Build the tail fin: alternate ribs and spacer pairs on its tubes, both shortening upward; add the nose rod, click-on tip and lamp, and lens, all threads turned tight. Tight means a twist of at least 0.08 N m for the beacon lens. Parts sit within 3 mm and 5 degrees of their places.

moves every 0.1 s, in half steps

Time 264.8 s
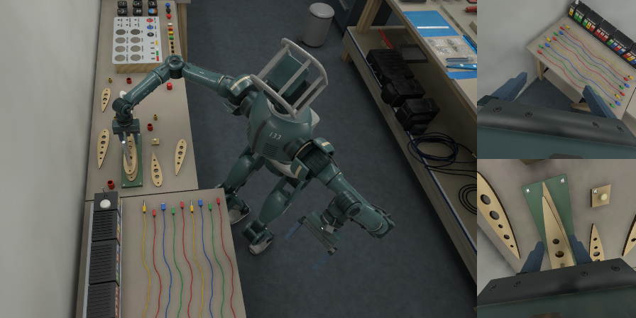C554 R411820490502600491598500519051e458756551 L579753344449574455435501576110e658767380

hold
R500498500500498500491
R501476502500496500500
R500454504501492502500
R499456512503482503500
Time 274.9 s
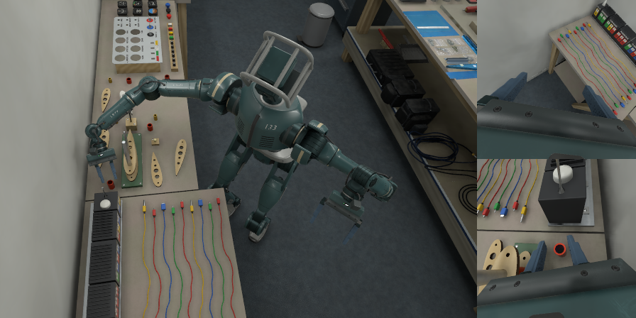C554 R399823440532568434410500456042e434768527 L605753362463574444417501556110e671767417

hold
R498520501
R496538502
R497540499
R497532499
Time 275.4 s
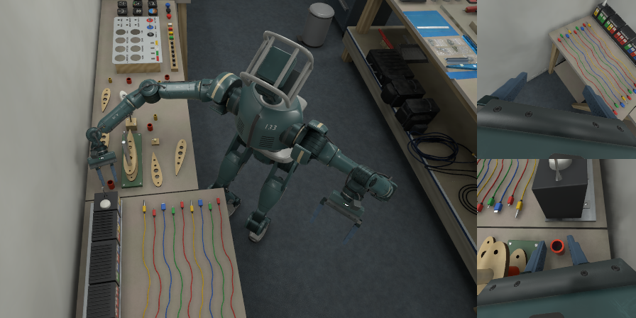C554 R399829440532568434410500456042e434771525 L605753362463574444417501556110e671767417

R500526500
R500520500
hold
hold
hold
R501500502498500501476
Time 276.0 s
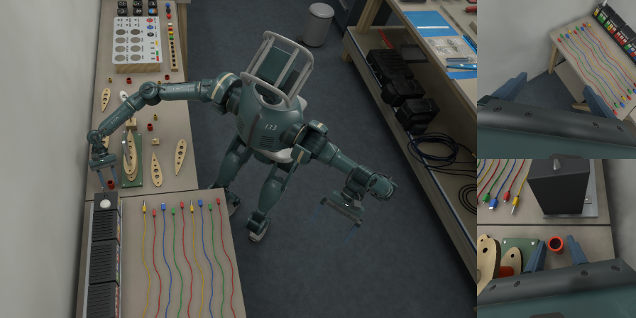C554 R399832440532568434410500456042e434773523 L605753362463574444417501556110e671767417

hold
R500502500500500500500
hold
hold
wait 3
R500496500
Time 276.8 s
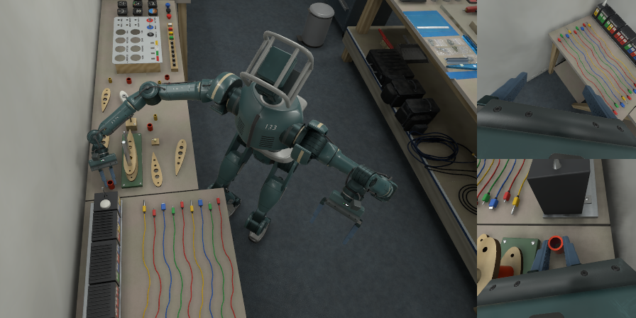C554 R399833440532568434410499456026e434773524 L605753362463574444417501556110e671767417

R500486500
R500476500
R500476500
R500482500
hold
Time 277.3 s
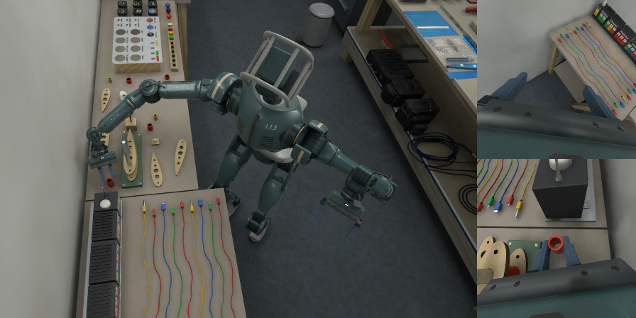C554 R399828440532568434410500456026e434771525 L605753362463574444417501556110e671767417

hold
hold
R500500500
R500490500e500486500 L500490500e500492500
R500474500e500470500 L500474500e500476500
R500458500e500456500 L500458500e500460500
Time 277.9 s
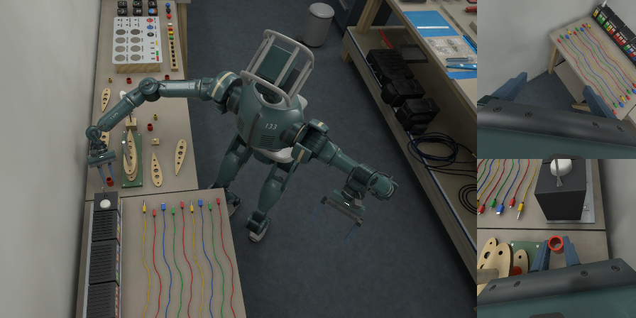C554 R399825440532568434410499456026e434768525 L605750362463574444417501556110e671764417

R500448500e500450500 L500450500e499450498
R500444500e499450503 L500446500e499446498
R500450500e499454503 L500450500e499452498
R500462500e500462500 L500460500e500462500
R500468500e501466497 L500468500e501468502
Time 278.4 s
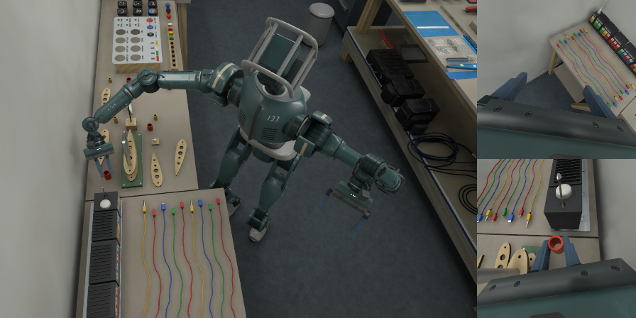C554 R399812441532568434410499456026e434755526 L605737362463574444417501556110e671752417

R500476500e501468497 L500476500e502474505
hold
hold
hold
hold
